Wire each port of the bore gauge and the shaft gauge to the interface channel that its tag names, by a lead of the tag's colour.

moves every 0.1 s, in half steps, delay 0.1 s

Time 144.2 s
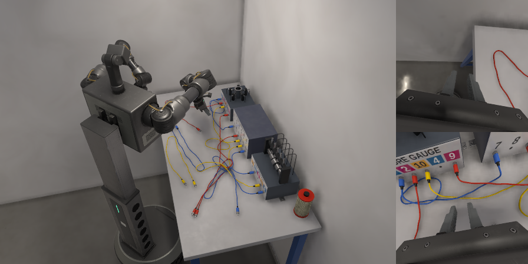C542 R507829661546588510521501402026e503733613 L395829695497589546600499507026e377725699

L478502450499458502500e572490470
L479502449498460499500e564490468
R498500499 L479502449500460500500e562488467
L481498450499460502500e552490469
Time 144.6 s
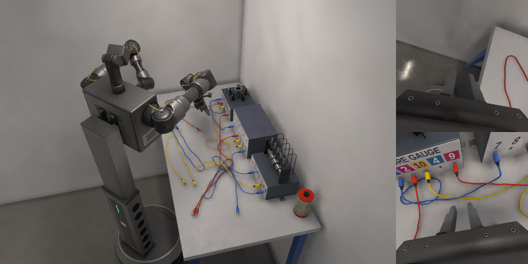C542 R506829661546588510521500402026e503733613 L391829684484589543593499536026e392723692

L481500450499460502500
L481500450500460500500
L479502449498460499500
L481500450498460499500
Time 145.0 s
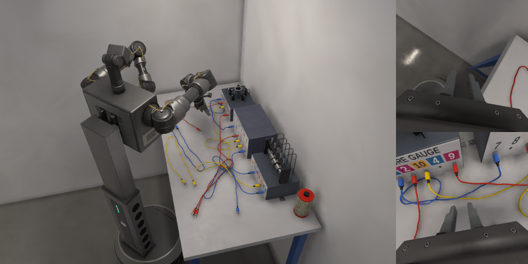C542 R507829660545588510521500402026e503733613 L387829674472589537579499561026e398724688

L481500450500460500500
L482500448499460502500
L483500446497462501500
L483500451498464499500
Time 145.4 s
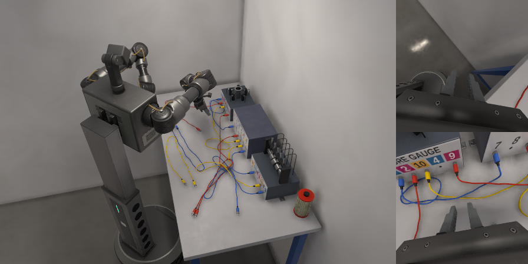C542 R506829661546588510521500402026e503733613 L384829665464589528561500579026e401725687

L485500463500472500500
L491500475500480500500
L496500487500490500500
hold
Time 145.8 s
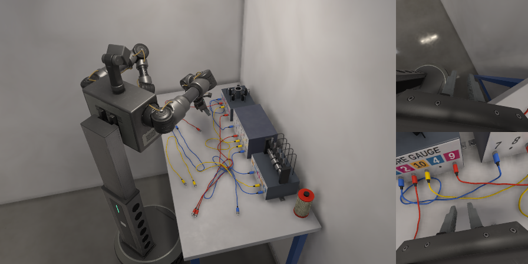C542 R506829661546588510521500402026e503733613 L381829656459589520542500591026e401727686

hold
hold
B500500497
B500500489
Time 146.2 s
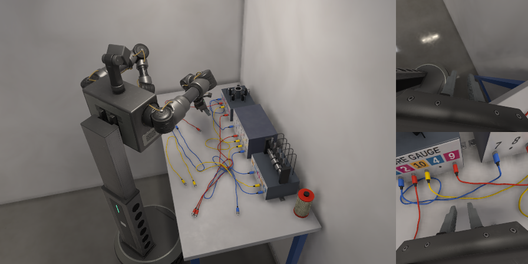C542 R507829660546588510521500402026e503733613 L381829656459589519542500591026e402727686

B500500476
R504500497 L503500499 B500500462
B500500450
B500500441
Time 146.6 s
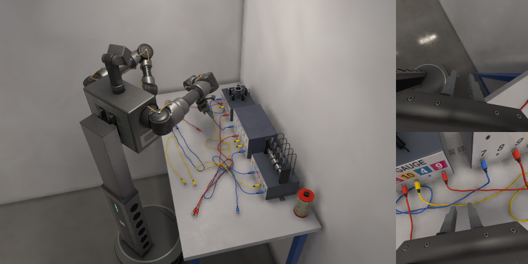C542 R514829651546588506513500401026e506733606 L389829656461589523549500587026e409727685

R503500495 L504498497 B500500434
R499500497500502500500 B500500427
B500500422
B500500421
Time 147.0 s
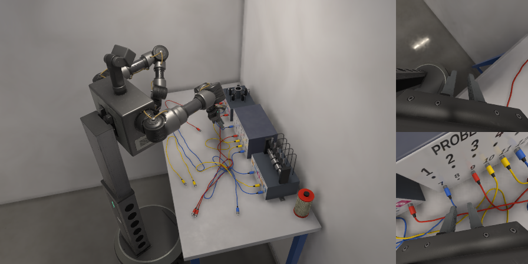C542 R532829619546588495489500401026e515733575 L412829653467589531568500574026e440727676

R501498498 L501500498 B500500422
B500500423
B500500427
B500500435
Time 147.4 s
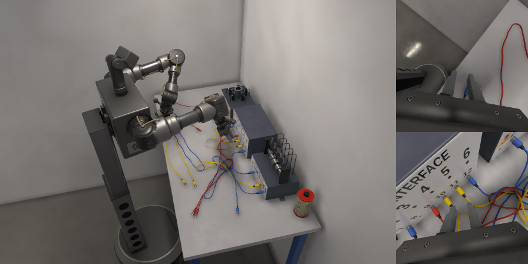C542 R543829585544589485467500405026e515733547 L432829645474589538582500557026e465727662

B500500444
L497500501 B500500454
R498500504 B500500465
R498500504 L496500503 B500500478
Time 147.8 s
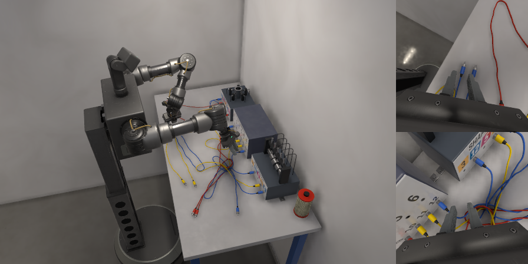C542 R545829565542589480456500410026e513733532 L443829639479589541589500545026e476727652

R498500504
R499498506500498500500
hold
R499500502
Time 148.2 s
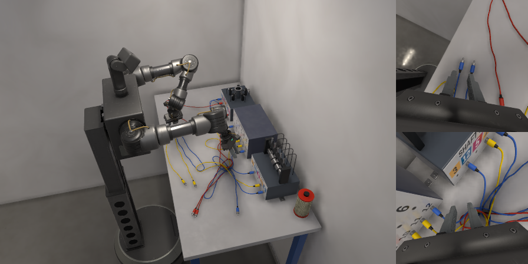C542 R545829562541589479454500411026e512733527 L445829638481589541590500543026e480727648

hold
hold
hold
hold
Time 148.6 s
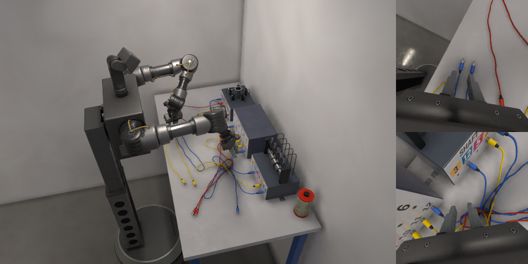C542 R545829561541589479454500411026e512733527 L445829637481589541590500543026e480727648

hold
R491500491500506500500 L499514502500502500500
R482502475500514500500e501494498 L497528501
R468504454500524500500e500482500 L498536499500504500500
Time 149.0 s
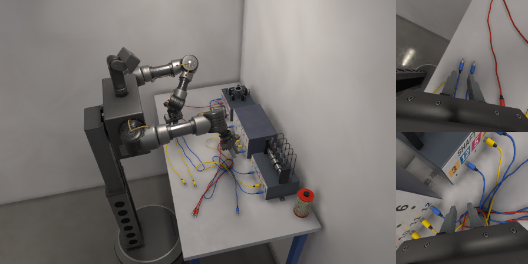C542 R543829559540589477450501413026e512733527 L445832638481589541591500542026e480730648

R456504441499534502500e499470497 L500532500
R451502434499538502500e503480486 L498520499
R448504432500540500500e504490484
R447506429500540500500e504490484
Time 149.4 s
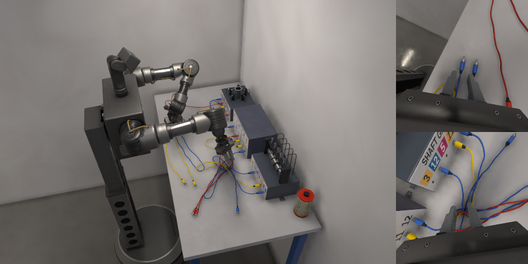C542 R533830546533589468430500429026e513729524 L445837638481589542591500541026e480735647

R448506430499540502500e505490478
R448506432499540502500e504490479 L500500500
R447506434499540502500e505490473
R447504434500540500500e507496465
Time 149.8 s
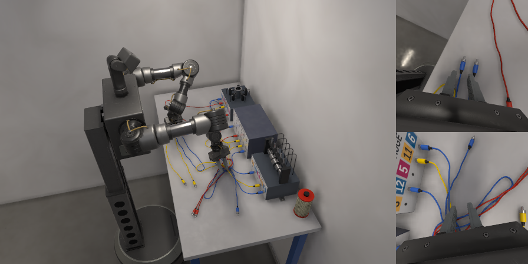C542 R522831532522589460412500452026e514726520 L445836638482589542591500541026e480735648

R447504434500540500500e509506453
R447504434500540500500e509510448
R447506434499540502500e508510446
R447506434499540502500e507508443
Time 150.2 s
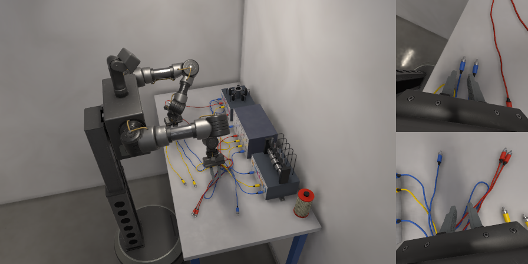C542 R511832518510589455402500479026e515728509 L445836638482589542591500541026e480735648

R448506435500540500500e505510439
R447504436500540500500e503510434
R446506436499540502500e500512430
R446506436499540502500e498508431
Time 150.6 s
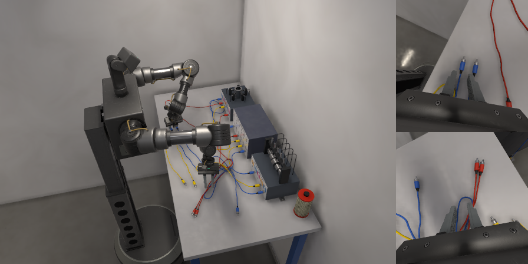C542 R502833506499589454400500504026e516729499 L445836638482589542591500541026e480735648

R447506436500540500500e495504427
R448508439500538500500
R450512440500536500500
R461510455500528500500
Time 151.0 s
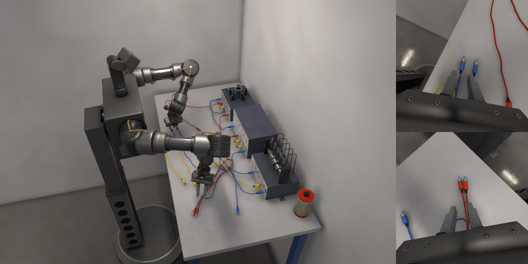C542 R489835492484589457406500535026e514732480 L445836638482589542591500541026e480735648

R473506470500520500500
R487502486
R496500495
hold
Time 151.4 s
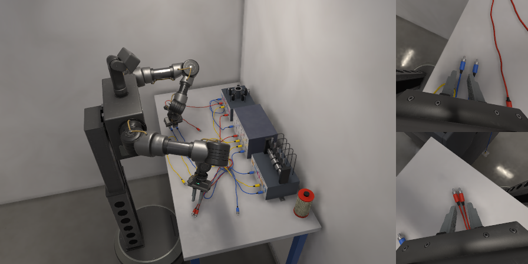C542 R486836487481589459410500543026e513733475 L445836638482589542591500541026e480735648

hold
L496508507
L493518514
L489530526
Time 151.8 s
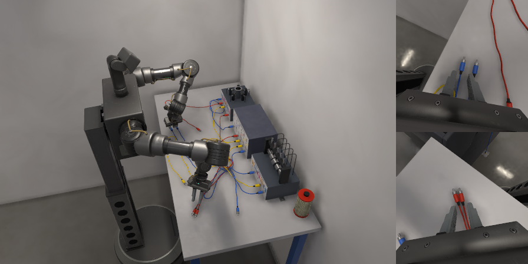C542 R486836487481589459410500543026e513733475 L444838639482589542591500541026e480737649

L485538533
L488538528
L493534517
L497524505
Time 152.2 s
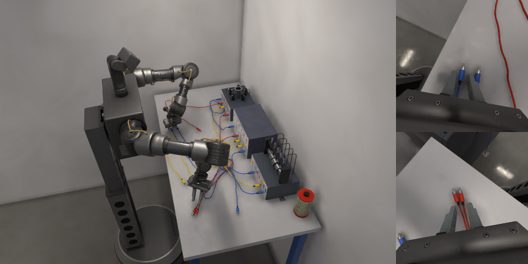C542 R486836488481589459410500543026e513733475 L442846645481589542591500541026e478744654

L498514499
hold
R500500500 L500502500
L499500502500500500474
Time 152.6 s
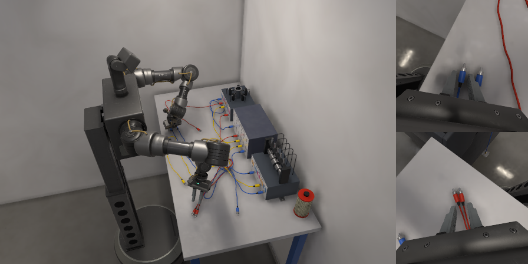C542 R486836487481589459410500543026e513733475 L442848644482589542591500541026e478746654

L499500502
hold
hold
L500498500
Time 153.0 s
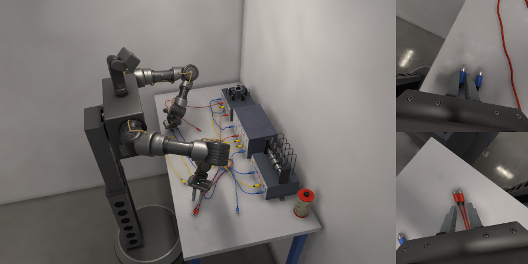C542 R486836487481589459410500543026e513733475 L442848645481589542591500541013e478746654

L500490500500502500500
L504476497
L518454491500510500500
L534434486500518500500
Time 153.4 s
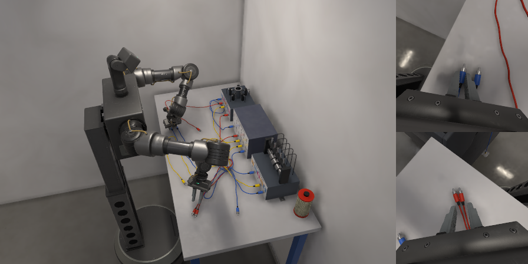C542 R486836488481589459410500543026e513733475 L443843644483589542592500538013e479741653

L549424480500526500500e510410472
L560422475500530500500
L568430470502534501500
L569444471502536501500
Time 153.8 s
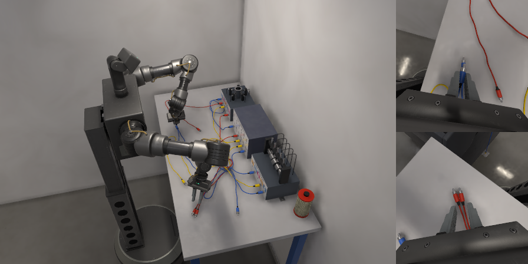C542 R486836487481589459410500543026e513733475 L455827639492589545598500518013e480723646

L572462470500538500500
L577474470498538499500e498452465
L577484470500538500500e498454452
L576492467500538500500e499470459
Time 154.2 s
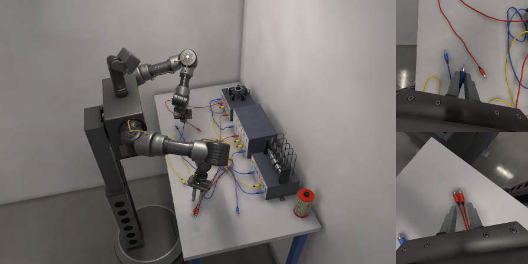C542 R486836488481589459410500543026e513733475 L469821634502589545600500494013e480716641

L574498466500538500500e500490473
L576500467498540499500e500494482
L576500467499540497500e502502488
L573500468499538497500e503512495
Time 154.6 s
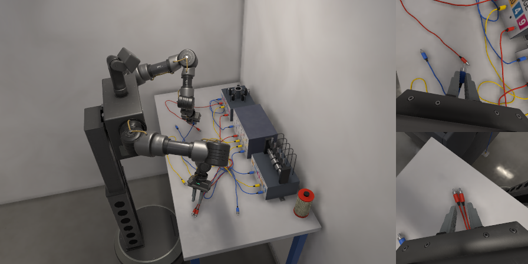C542 R486836487481589459410500543026e513733475 L486821626516589542593501463013e480712634

L574502466500538500500e503510495
L574502466500538500500
L573502464498540499500
L572502465498540499500
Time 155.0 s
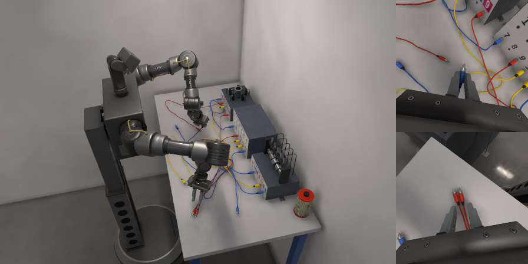C542 R486836487481589459410500543026e513733475 L502821619527589536580501439013e480713633

L574504466500540500500e503520511
L574504466501538498500e506536519
L572504465499538497500
L573504464498540499500e503526515
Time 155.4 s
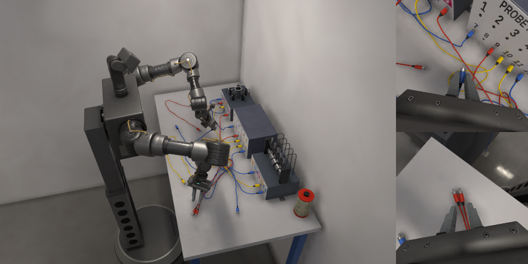C542 R486836488481589459410500543026e513733475 L517822611536589528560501420013e481718635

L573502464498538499500e502526517
L570502465498538499500
L570502465500538500500
L565504466500536500500
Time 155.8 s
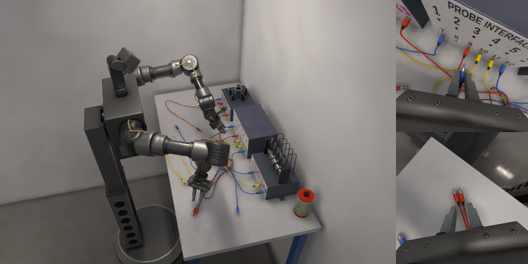C542 R486836487481589459410500543026e513733475 L531822605541589518539500408013e482722636

L552502473498530499500
L534500482498520499500
L516500490500510500500e501512503
Le500510504
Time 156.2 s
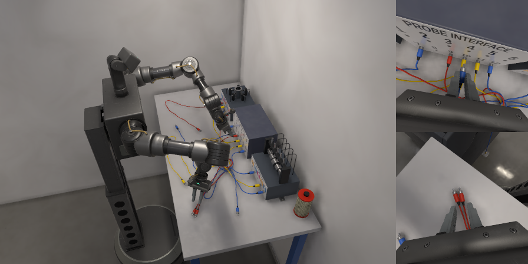C542 R486836487481589459410500543026e513733475 L541823600544589509521500402013e482725635

hold
hold
L522498505500500496500
L544498507501500494500
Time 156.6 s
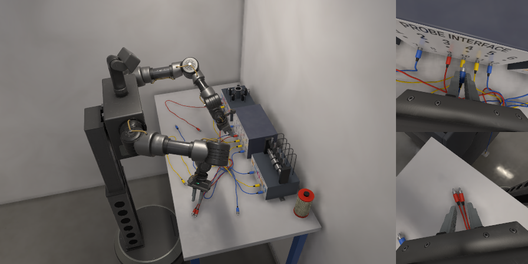C542 R486836487481589459410500543026e513733475 L542823600545589510521500402013e482726635

L543498509e503520495
L529500506e501520503
L521500507e502516501
L524500506499500497500
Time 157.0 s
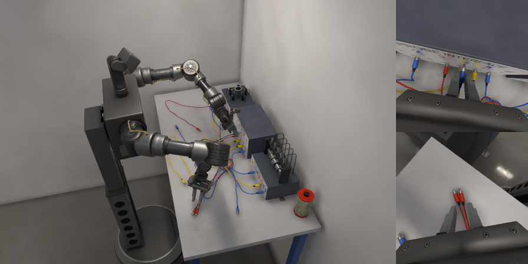C542 R486836487481589459410500543026e513733475 L548823601546588510520500402013e482729635

L538498509501498494500
L548498512
L548498512e500516496
L544500511
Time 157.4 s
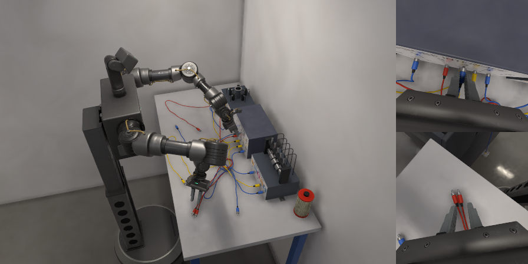C542 R484836487481589459410501543026e513733475 L550823602544589510521501402013e483731632

R512504502501502503500 L521500507499500493500
L499498502500500496500
L496498500
hold
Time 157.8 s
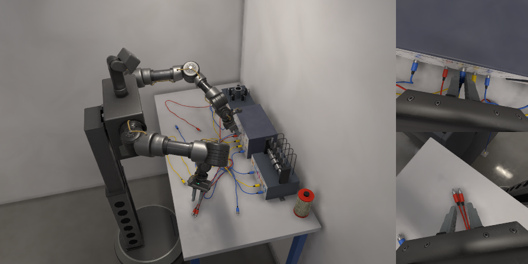C542 R486836487480589459410500544026e512733474 L551823602545589510521500402013e483731634

L497498501
hold
R498500499500498500487 L497498501500500500500
R494504490
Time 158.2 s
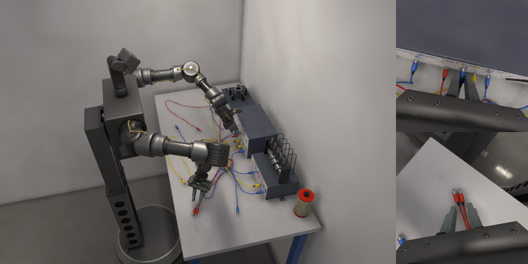C542 R486836487480589459410500543020e513733474 L551823602546588510521500402013e483731635

R487510477
R478516459
R471522447500498500500
R471524444
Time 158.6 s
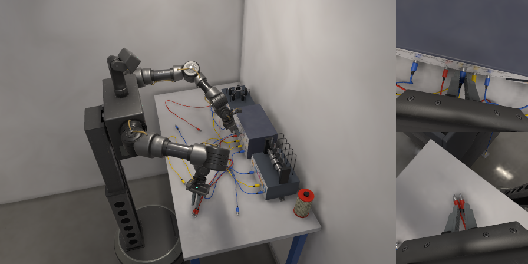C542 R482840480480589459409500542013e510736467 L551823602546588510520500402013e483731635

R473526452500498500500e485522465
R484526471e491518482 Le501506503
R491526486
R497522496
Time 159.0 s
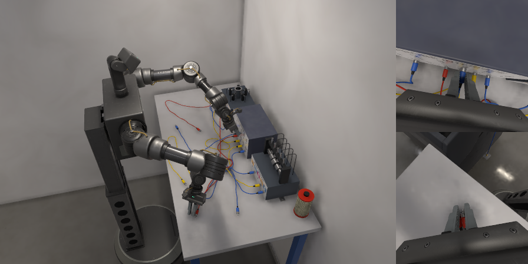C542 R479845473480589459409499542013e508740463 L551823602546588510521500402013e483732635

R497516501e496522495
hold
hold
hold
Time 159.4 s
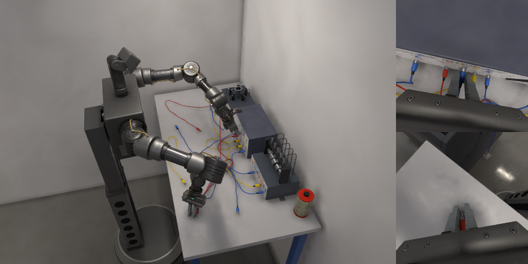C542 R478847473481589459409499542013e508743462 L551823602546588510520500402013e483732635

R500500500500500500487
hold
hold
hold
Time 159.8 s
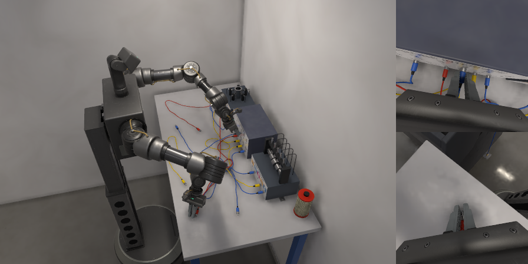C542 R479848473481589459409499542005e508743462 L551823602546588510520500402013e483732635

hold
R497500501
R495498502
R487498507
R479498509500500500515
R485498508
